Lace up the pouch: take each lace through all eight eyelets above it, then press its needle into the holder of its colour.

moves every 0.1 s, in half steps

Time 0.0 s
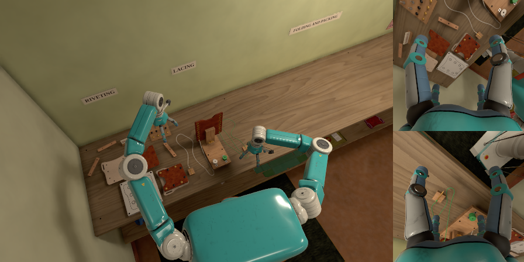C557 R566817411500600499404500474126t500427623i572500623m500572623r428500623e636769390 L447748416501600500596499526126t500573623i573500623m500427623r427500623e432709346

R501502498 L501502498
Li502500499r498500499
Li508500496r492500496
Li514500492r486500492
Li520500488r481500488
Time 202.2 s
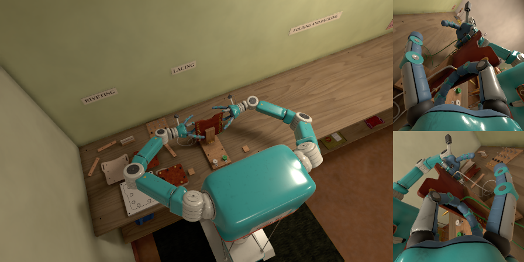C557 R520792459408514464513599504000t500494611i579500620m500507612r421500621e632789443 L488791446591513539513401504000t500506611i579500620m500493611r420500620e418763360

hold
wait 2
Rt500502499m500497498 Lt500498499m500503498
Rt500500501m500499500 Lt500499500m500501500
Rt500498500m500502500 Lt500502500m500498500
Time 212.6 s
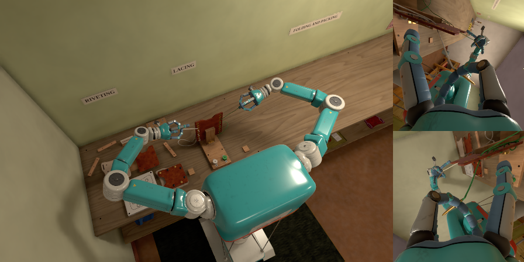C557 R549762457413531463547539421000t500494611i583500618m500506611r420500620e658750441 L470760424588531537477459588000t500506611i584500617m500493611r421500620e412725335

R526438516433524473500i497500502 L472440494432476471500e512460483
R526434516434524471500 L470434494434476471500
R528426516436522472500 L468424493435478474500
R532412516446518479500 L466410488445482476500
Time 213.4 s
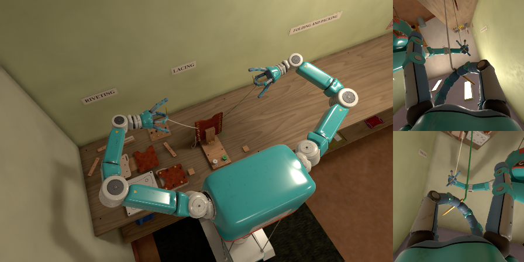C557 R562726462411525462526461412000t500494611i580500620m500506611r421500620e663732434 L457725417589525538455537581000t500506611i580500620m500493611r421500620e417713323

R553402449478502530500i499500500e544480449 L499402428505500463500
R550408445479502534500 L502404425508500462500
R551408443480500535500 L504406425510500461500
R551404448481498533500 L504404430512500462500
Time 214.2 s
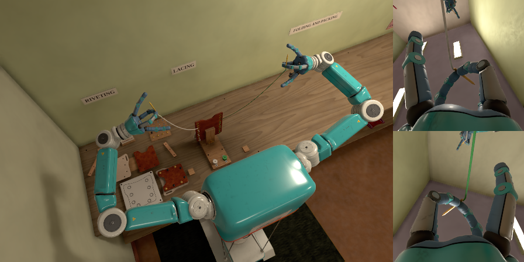C557 R584680442411472463546454424000t500494611i579500620m500506611r421500620e678725413 L457679388588472537477544587000t500506611i580500620m500493611r421500620e417720300

R541390470487500529500 L492392453513500471500
R541390472488500528500 L492390453512500472500
R540390474490500528500 L491390455512500472500
R537392475490500528500 L492390457512500472500
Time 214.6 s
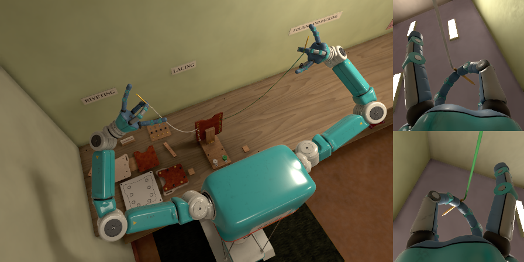C557 R594652435421449467556459428000t500494611i579500620m500506611r421500620e678723412 L454651376579448533488539591000t500506611i580500620m500493611r421500620e418719299

R536392478488500528500e486490518 L491392461512500472500e507476505
R532400481489500526500e482486523 L491400466511500474500
R527416483491500520500 L494414469509500480500
R518440488494500515500 L495440481505500485500
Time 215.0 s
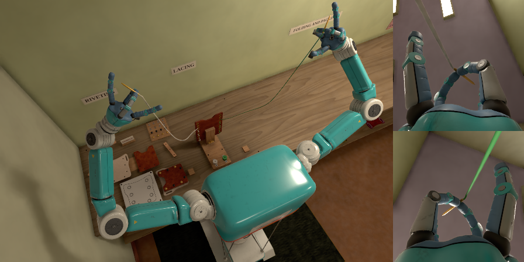C557 R601629431431433472563464431000t500494611i579500620m500506611r421500620e674721416 L452628368568432528495534594000t500506611i580500620m500493611r421500620e419715301

R507464494496500509500 L498464490504500491500
R493492501499500502500 L505492504500500500500
R477514503503500493500 L515514522497500507500
R450536509507500483500 L527534542493500517500
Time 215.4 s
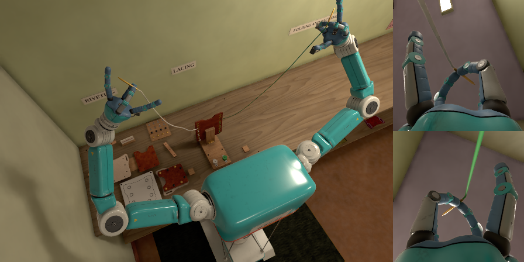C557 R600626431432432472564465431000t500494611i579500620m500506611r421500620e672720419 L453625369567432528495533594000t500506611i580500620m500493611r421500620e419712303

R428550515510500476500 L538552562490500524500
R412566521514500469500 L547566577487500529500
R405574522514500467500 L552576581486500533500
R406582520512500466500 L551582579488500534500e507476534
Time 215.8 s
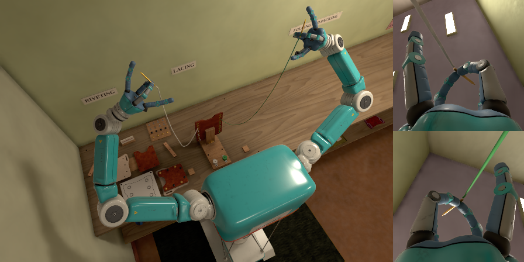C557 R581639435420451466556459428000t500494611i579500620m500506611r421500620e666719425 L463638385580450533487540591000t500506611i580500620m500493611r421500620e420709309

R411588520512500466500 L548588575488500534500
R418594519514500469500 L544594569486500531500
R426600520513500471500 L536600568487498529500
R436608522510500472500 L528608560488500528500
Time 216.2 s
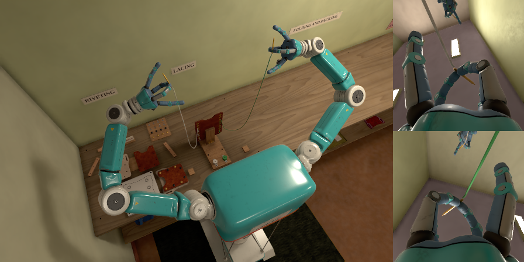C557 R563660439411474463545454424000t500494611i579500620m500506611r421500620e660719431 L473659401589473538477545586000t500506611i580500620m500493611r421500620e421706317

R447612523506500472500 L523614552485502524500e502496525
R457616523496498470500e494506508 L516616544475502518500e503498519
R464618522484498467500 L512618538464502513500e500500520
R470620520472498464500 L506620535454502506500e498504521
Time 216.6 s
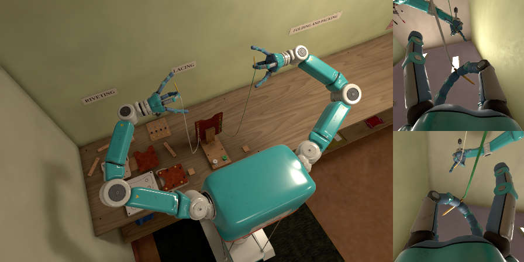C557 R552686444408494462535442426000t500494611i579500620m500506611r421500620e659721433 L476684412592493539471557577000t500506611i580500620m500493611r421500620e420706322

R472622520464498463500 L505622535449500502500e499504523
R474624519459500463500 L506626531444500498500e498504525
R476624516457504464500 L504624526443498495500e498504525
R478626510456506466500 L505626519447496492500e497508527
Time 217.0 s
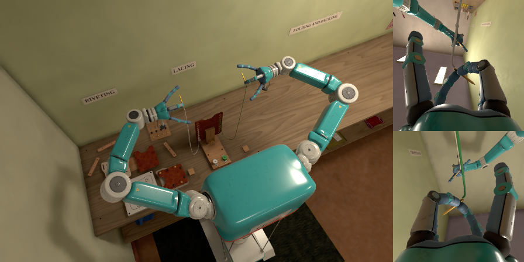C557 R547709448408506461518419444000t500494611i579500620m500506611r421500620e658724436 L477708419592506539473580553000t500506611i580500620m500493611r421500620e420707327

R482626507458506471500 L506626516449494491500e496514529
R486626503464504478500 L510626511456494490500e493520532
R489628500469504482500 L510628507465494489500e491526535
R491624496471504485500 L510624502470496489500
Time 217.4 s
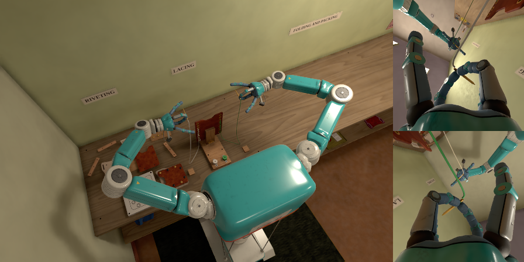C557 R543737450409513461498404471000t500494611i579500620m500506611r421500620e657731439 L479736423591513539478596520000t500506611i580500620m500493611r421500620e418712334

R493622495472504488500 L509622500472496490500
R493616495476504490500 L510616498476496490500
R493612495482504492500 L509612500482498492500e493542541
R488606493487502494500 L513604501488498497500e498542545
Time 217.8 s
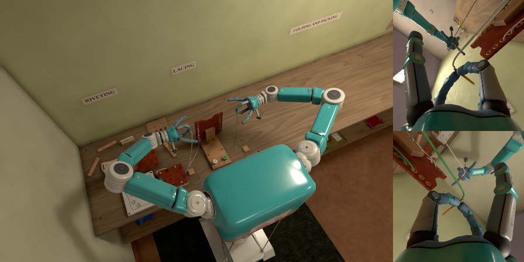C557 R541766449409514462488401492000t500494611i579500620m500506611r421500620e655742443 L481765424591513538487599499000t500506611i580500620m500493611r421500620e416721343

R484598491 L520598504494500499500e500544546
R473578486499500497500 L531580509
R461558483 L538558514
R458536482 L541534516
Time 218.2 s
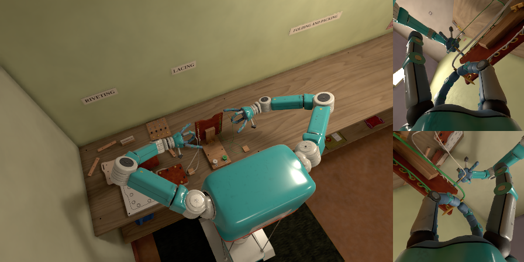C557 R536783447409514461486401495000t500494611i579500620m500506611r421500620e649752447 L486781426592513538488599496000t500506611i580500620m500493611r421500620e416731353

R460516481 L542518514
R468506484 L535508511
R475502487 L526502509
R488502493 L514502504
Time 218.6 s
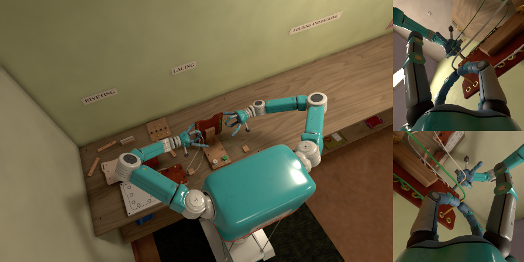C557 R528786443409515461486401495000t500494611i579500620m500506611r421500620e643755449 L494785429591513538487599496000t500506611i580500620m500493611r421500620e418734359

hold
L501500498
R501500498
hold
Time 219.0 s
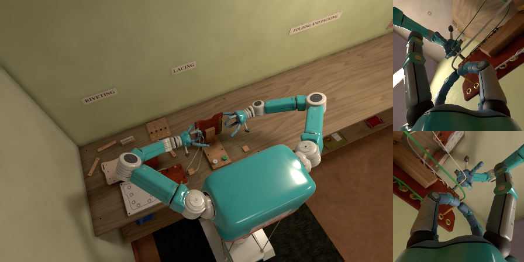C557 R527786443409515461486401495000t500494611i579500620m500506611r421500620e643755449 L495785429591513538487599496000t500506611i580500620m500493611r421500620e418734359

hold
hold
L500502500
hold
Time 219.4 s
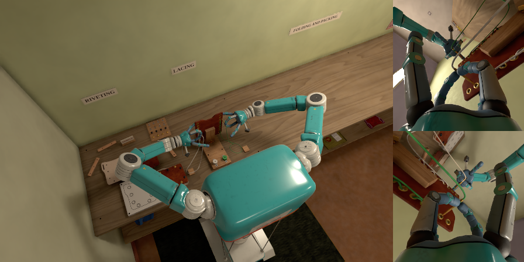C557 R527786443409515461486401495000t500494611i579500620m500506611r421500620e643755449 L495785430591513538487599496000t500506611i580500620m500493611r421500620e418734359

L501502498
hold
hold
hold
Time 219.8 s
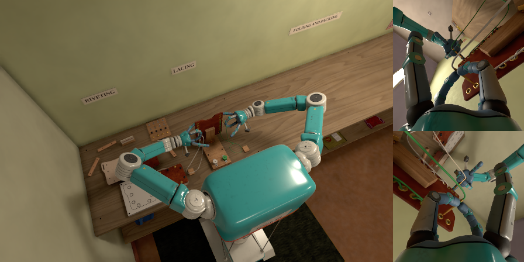C557 R527786443409515461486401495000t500494611i579500620m500506611r421500620e643755449 L495785430591513538487599496000t500506611i580500620m500493611r421500620e418734359

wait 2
R498502499 L502500501498500499500
R497502501499500502500 L504500502
R497502501 L506500502
R498502499 L504500502
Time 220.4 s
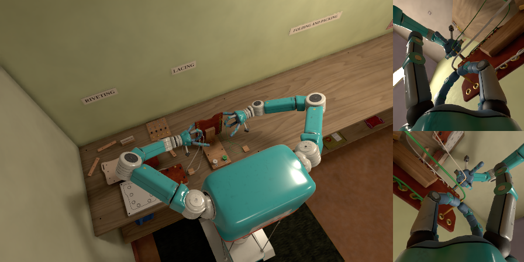C557 R527786443409514461487401496000t500494611i579500620m500506611r421500620e642756449 L495785430592513538488599495000t500506611i580500620m500493611r421500620e419734360

R497500503498498499500 L500500504
R496500509 L496502509
R492502518500500500500 L492502518
R488504528 L488502528
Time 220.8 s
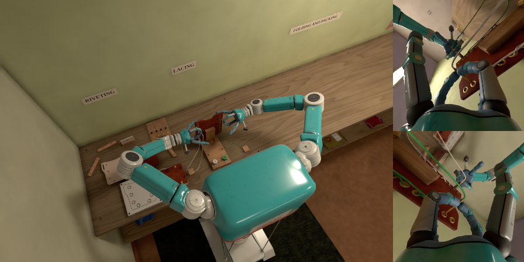C557 R525786446409514461487401496000t500494611i579500620m500506611r421500620e641756450 L494785433592513538488599495000t500506611i580500620m500493611r421500620e419735361

R486502531 L486502531
R487502529 L487504529
R490502522 L490502524500498500500e511498516
R494502515 L493502517
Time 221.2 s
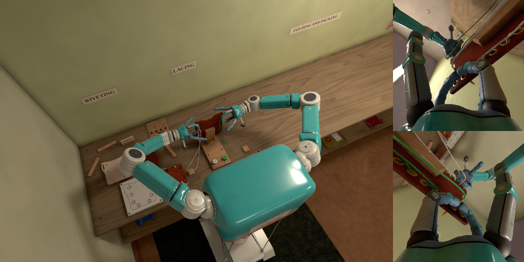C557 R522787453409514460487401496000t500494611i579500620m500506611r421500620e636756451 L491785440591513538488599495000t500506611i580500620m500493611r421500620e422735365

R497502507
hold
hold
hold
